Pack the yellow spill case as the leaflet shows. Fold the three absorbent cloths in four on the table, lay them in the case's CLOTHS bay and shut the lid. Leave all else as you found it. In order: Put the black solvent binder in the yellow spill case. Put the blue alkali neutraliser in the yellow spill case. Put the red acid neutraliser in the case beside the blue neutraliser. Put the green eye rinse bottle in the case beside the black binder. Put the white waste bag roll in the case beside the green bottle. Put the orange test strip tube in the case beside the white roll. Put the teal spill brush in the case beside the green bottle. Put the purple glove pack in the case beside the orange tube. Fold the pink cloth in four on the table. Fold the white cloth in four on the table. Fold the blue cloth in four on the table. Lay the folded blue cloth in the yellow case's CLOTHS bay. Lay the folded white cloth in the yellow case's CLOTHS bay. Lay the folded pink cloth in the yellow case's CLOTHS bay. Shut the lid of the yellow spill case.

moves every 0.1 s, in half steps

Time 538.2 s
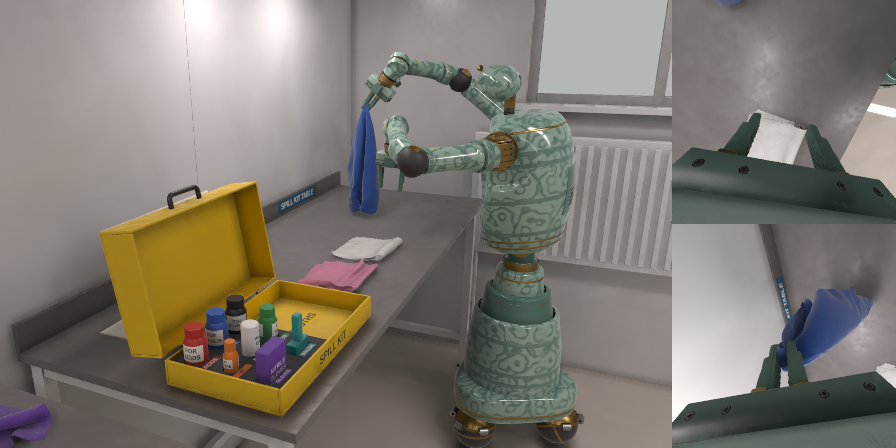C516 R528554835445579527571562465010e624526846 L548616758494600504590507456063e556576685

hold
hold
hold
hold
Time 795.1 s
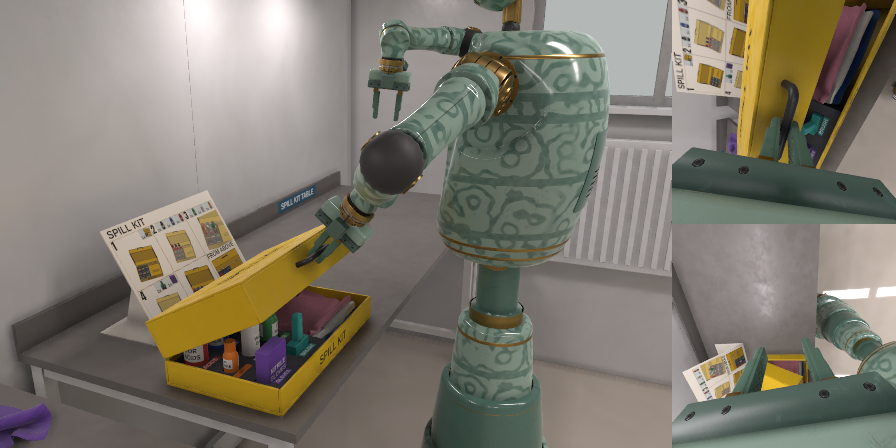C516 R534543666492600504596509474049e598491704 L487599544442577528569564468012e516532460

L504530485498500505500
L503530483498500505500
L501530484498498505500
L501532484496498506500
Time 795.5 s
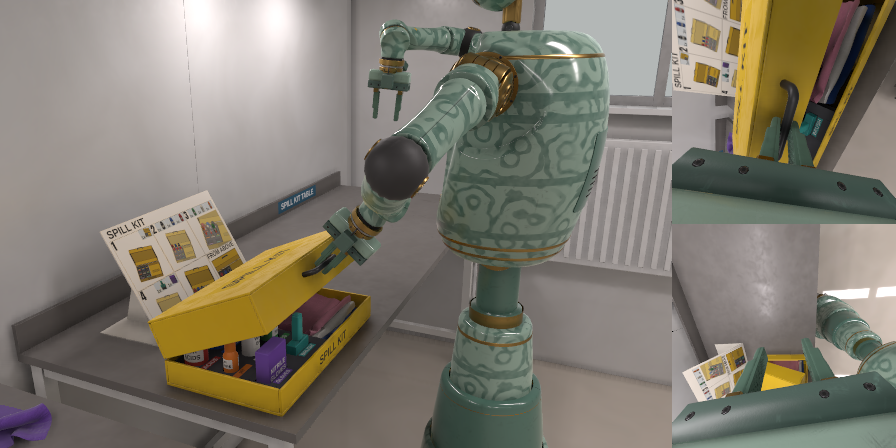C516 R534543666492600504596509474049e598491704 L490605542440575529568567469012e518534460

L501532484496500506500
L499532485499500507500
L499532485
L497532486498500505500
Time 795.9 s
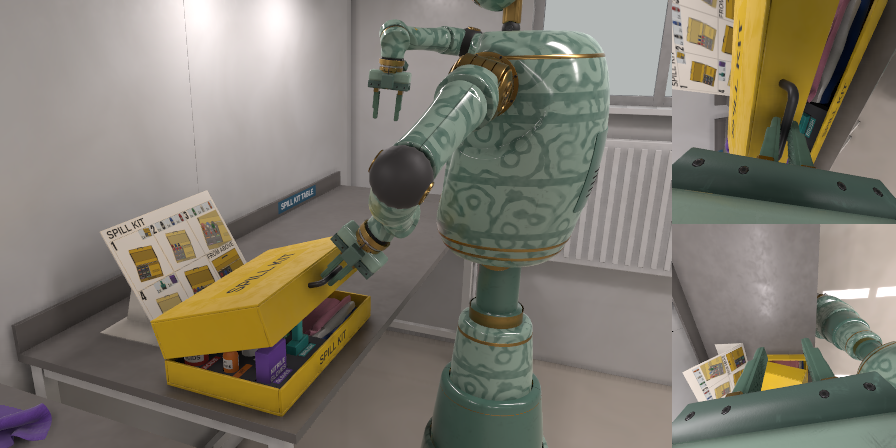C516 R534543666492600504596509474049e598491704 L493611541438572530566569470012e520538460

L497532486497500508500
L497532486
L496532487498498505500
L496532487499500507500
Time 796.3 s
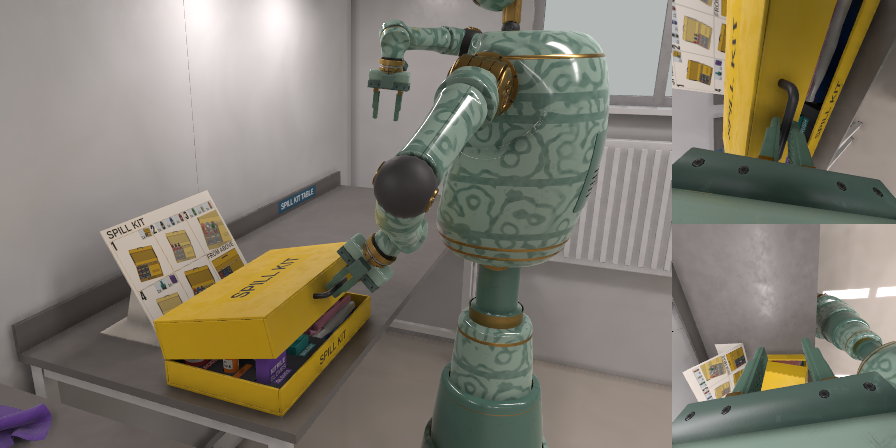C516 R534543666492600504596509474049e598491704 L496617540436570531564572471012e522541460

L496532487499500507500
L494530487
L492524488495500504500
L490518489496500506500
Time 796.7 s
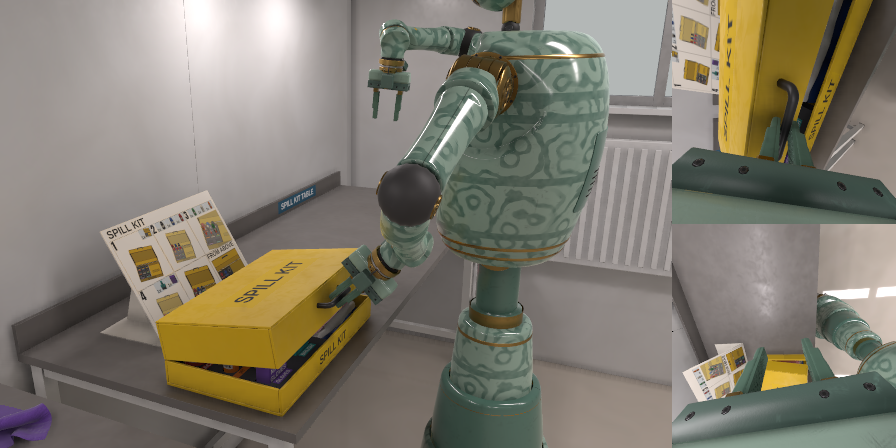C516 R533543666492600504596509474049e598491704 L497622539434568532562573472012e523545461

L488516490
hold
hold
hold
L487504491
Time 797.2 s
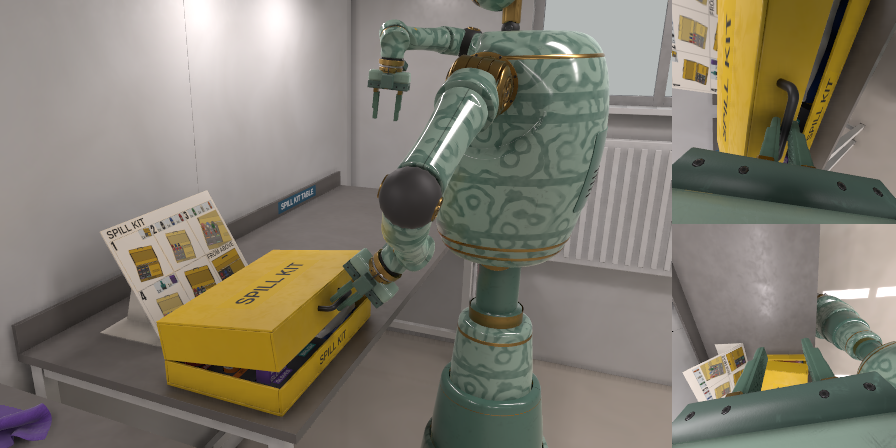C516 R533543666492600504596509474049e598491704 L498623539434568532562573472012e524546462

L488506493
L488510493496498506500
L489510492
L490512494496500506500
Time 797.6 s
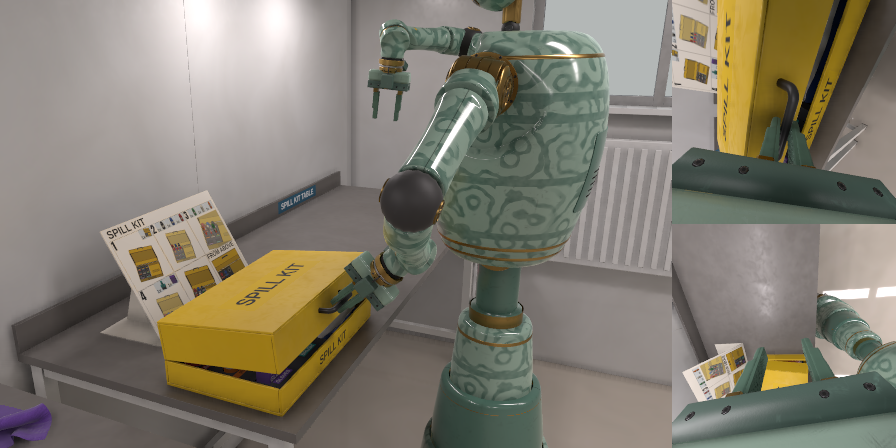C516 R533543666492600504596509474049e598491704 L498625539433567532561575472012e524547462

L490512494
L490510494
L490508494495500504500
L491508495
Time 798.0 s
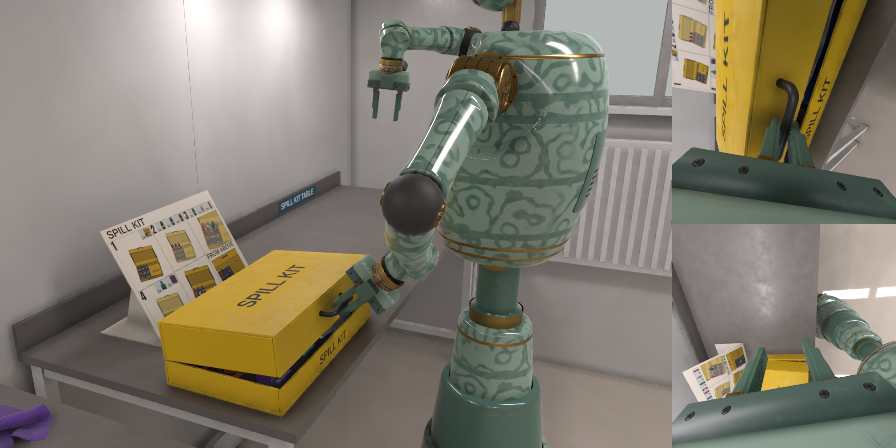C516 R533543666492600504596509474049e598491704 L498626539432566532560575472012e525548462

hold
L489504496
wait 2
L489502496
L489504496
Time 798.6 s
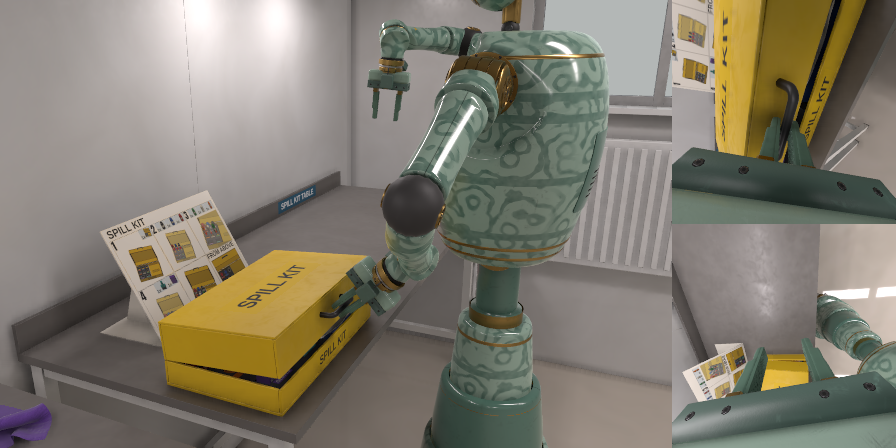C516 R533543666492600504596509474049e598491704 L499627538432566531560575472012e525549463

L489506496e494502505
L491508495497502504500e495504507
L492508497e498504505
L492508497
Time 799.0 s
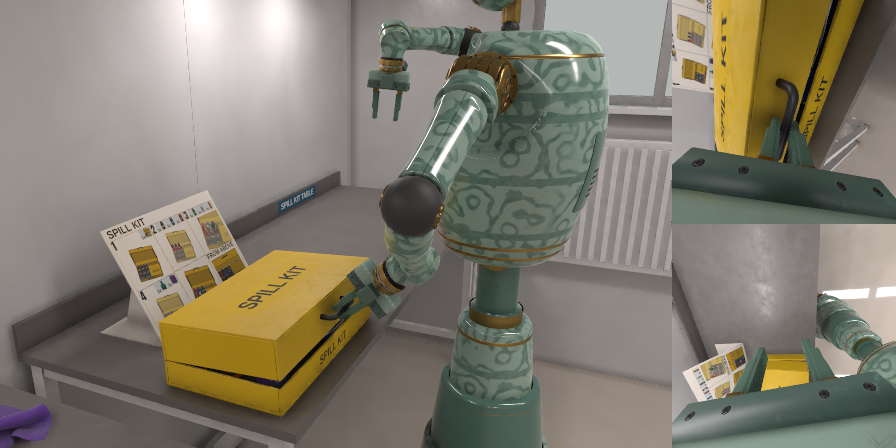C516 R533543666492600504596509474049e598491704 L499628538431565532559576472012e525549463

L492508497497500504500
L492508497
L492508497
L493508499497502504500
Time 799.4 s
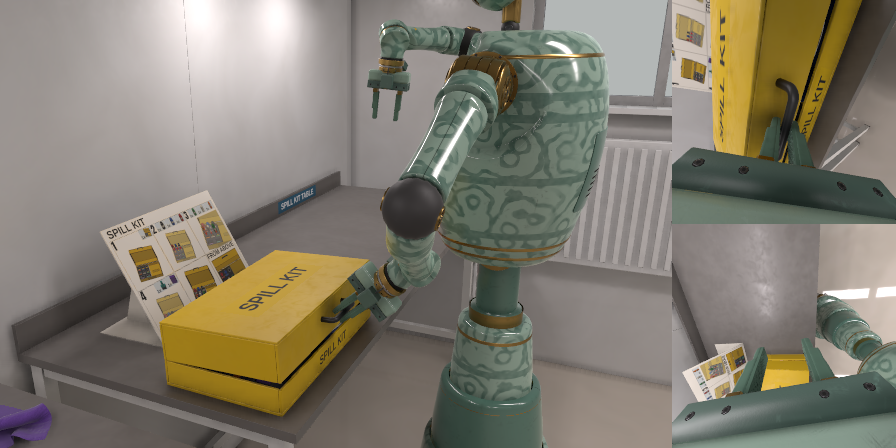C516 R533543666492600504596509474049e598491704 L499630538431565532559576473012e525550464

L493508499
L493508499
L493508499
L493506499
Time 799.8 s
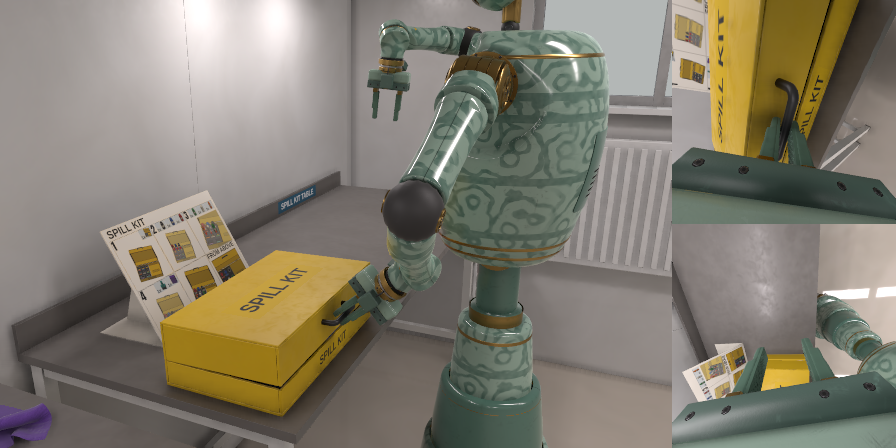C516 R533543666492600504596509474049e598491704 L499631538431564532558576473012e525551464

L493506499
L494508501497502504500
L494508501
hold
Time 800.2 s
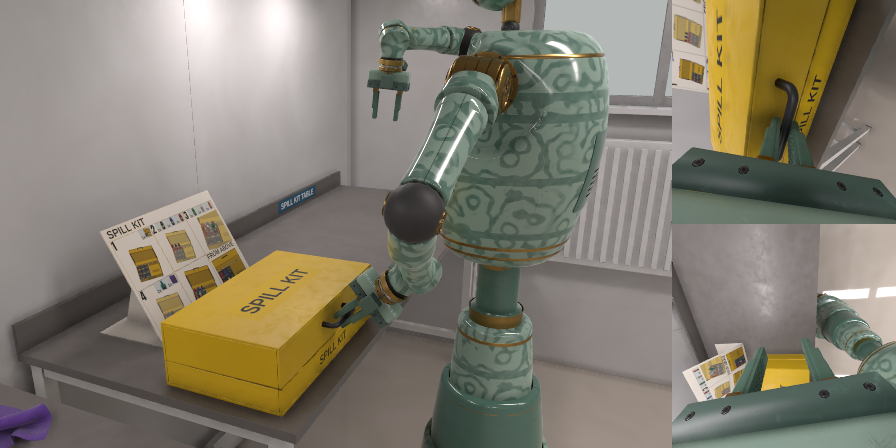C516 R533543666492600504596509474049e598491704 L500633538430564533558577473012e526552465

hold
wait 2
L492502502
L494504501
hold
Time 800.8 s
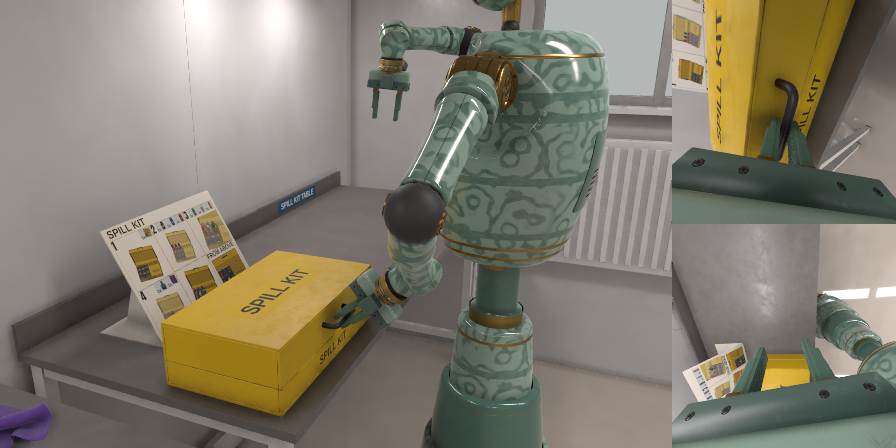C516 R533543666492600504596509474049e598491704 L500633538430564533558577472012e526552465

L494504501
L494504501
L494506501
hold
L500500500500500500500
hold
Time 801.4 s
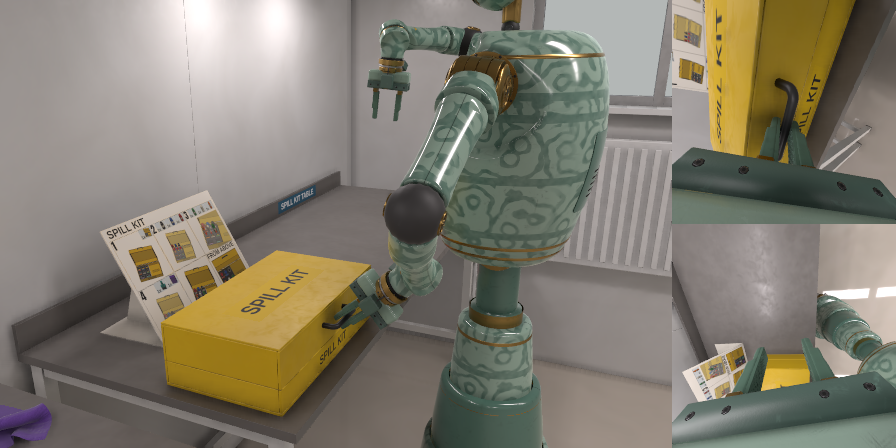C516 R533543666492600504596509474049e598491704 L500633538430564533558577473012e526553465

hold
hold
hold
hold
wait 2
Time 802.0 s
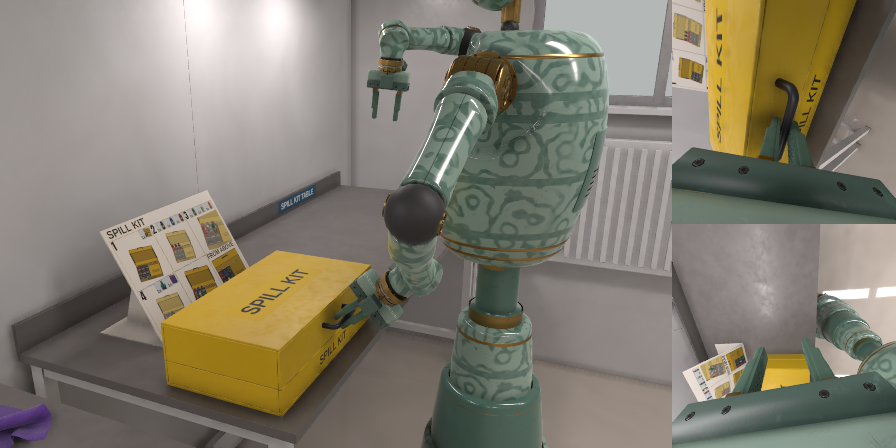C516 R533543666492600504596509474049e598491704 L500633538430564533558577473012e526553465

L498502501
hold
L500504500
hold
L500506500
L500500500
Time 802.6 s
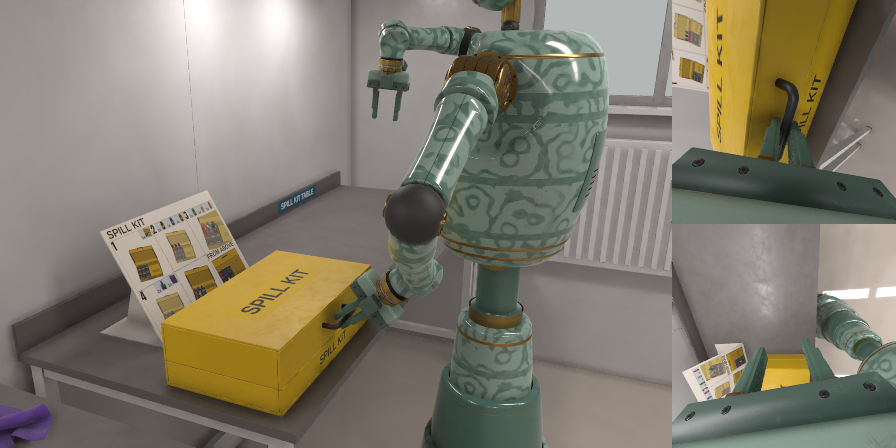C516 R533543666492600504596509474049e598491704 L500633538430563533558577474012e526553465

hold
hold
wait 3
L498500501498502501512
hold
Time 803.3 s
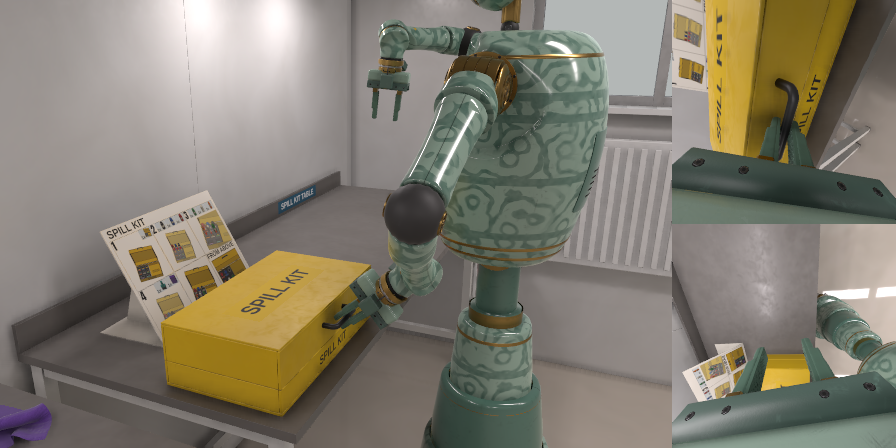C516 R533543666492600504596509474049e598491704 L500633538430564533558577473016e526553465

hold
hold
hold
hold
L507494496
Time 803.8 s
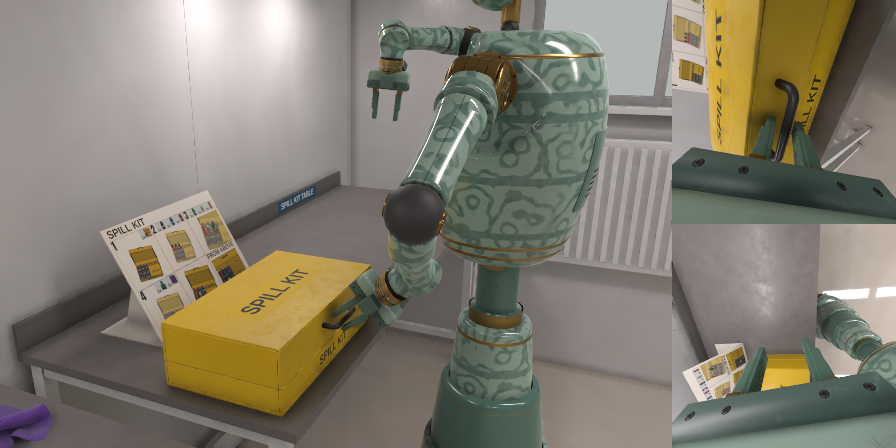C516 R533543666492600504596509474049e598491704 L499633538430564533557577472024e526553465

L514488493500498500503
L520482490
L524478490502500499500
L526476489502500499500
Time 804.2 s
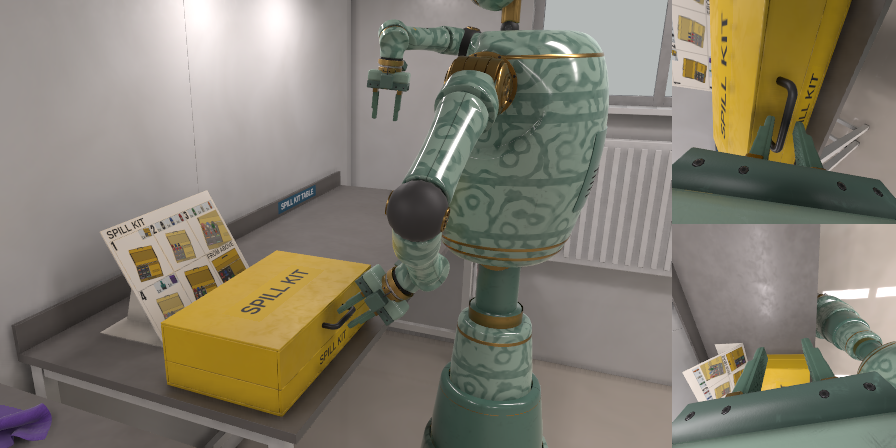C516 R533543666492600504596509474049e598491704 L503630536430564533558577473027e527550463

L522476487499500498506
L516474488497500495500
L511474486496500487505
L502474486492500484500
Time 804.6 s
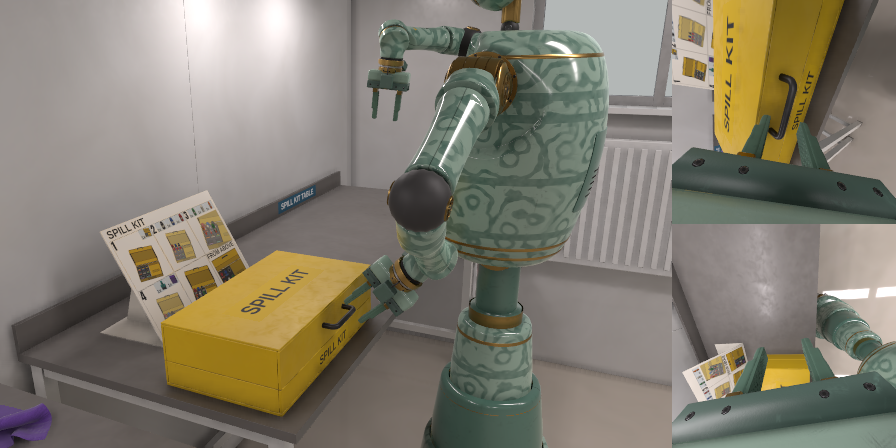C516 R533543666492600504596509474049e598491704 L507624533434568531562573472038e527545459

L496472487491500482506
L494472487490500480500
L497472488490500480504
L497474488491500482500
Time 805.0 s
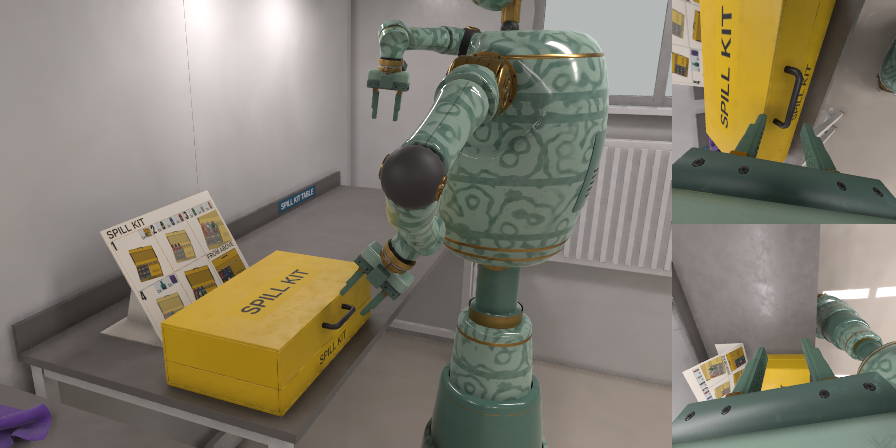C516 R533543666492600504596509474049e598491704 L506618530444579526571562467048e524535457

L497478490493500486500
L498484492497500488500
L497488495496500491500
L499492498
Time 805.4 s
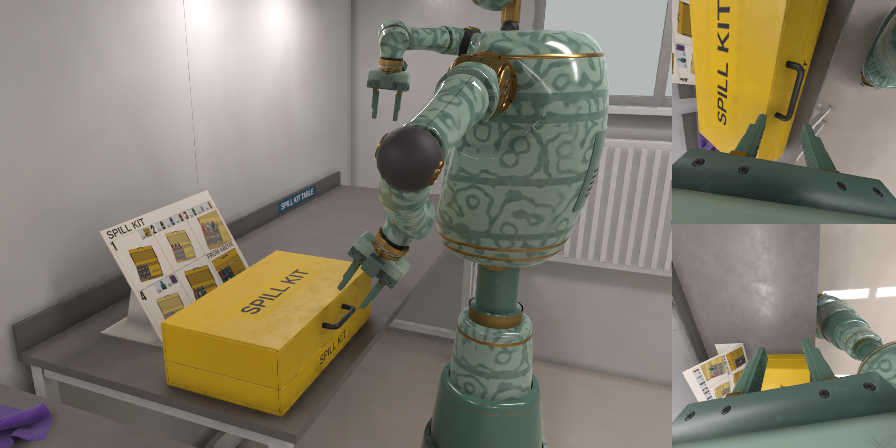C516 R533543666492600504596509474049e598491704 L506615529452585523577553464048e522530455

L500498500499500498503
hold
hold
hold
hold
